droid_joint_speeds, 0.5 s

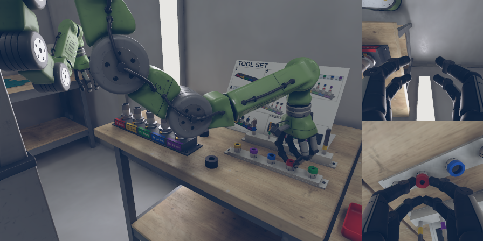R joints 30 6 30 70 140 120 42, 504 -433 44, 13 -5 -99, 38 93 0, 17, tips 19 -16 146, 18 17 146, -18 6 142, -18 -6 142. L joints 47 -21 63 81 114 162 -26, 360 456 160, 14 0 -99, 0 100 0, 42, tips 18 29 146, 18 -29 146, -18 -29 147, -18 29 147. Torso joints 742. Base. Camera -162 -595 425, 68 63 -38, 66 -75 -4

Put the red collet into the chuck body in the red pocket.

[-0.04, -0.09, 0.25, 0.07, -0.25, 0.39, -0.20, 0.98, 0.000, 0.000, 0.000, 0.000, 0.000, 0.000, 0.000, 0.000, 0.000, 0.000, 0.000, 0.000, 0.00, 0.00, 0.00, 0.00, 0.00, 0.00, 0.00, 0.66, 0.000, 0.000, 0.000, 0.000, 0.000, 0.000, 0.000, 0.000, 0.000, 0.000, 0.000, 0.000, 0.000, 0.000, 0.000, 0.000]
